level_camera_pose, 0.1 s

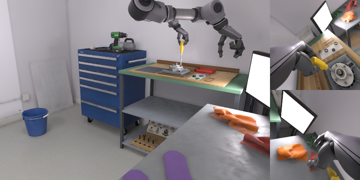R 444 123 1011, 0 100 0, 100 0 -2, 53, tips 15 13 124, 24 81 125, 5 81 126, -11 40 66, -27 38 59. L 403 138 1841, 2 100 2, -85 1 53, 19, tips 13 -28 124, 22 -63 126, 5 -60 125, -12 -43 56, -28 -40 51. Base. Camera 1243, 0 29 96, 100 -1 0
R611531503500600500600500498053t500500500i500500500m500500500r500500500l500500500 L601535710502600502415501553019t500500500i500500500m500500500r500500500l500500500 B500500500

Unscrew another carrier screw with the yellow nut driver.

Rt501499500 L601536710501600503400501505004t507463484i498526488m500514493
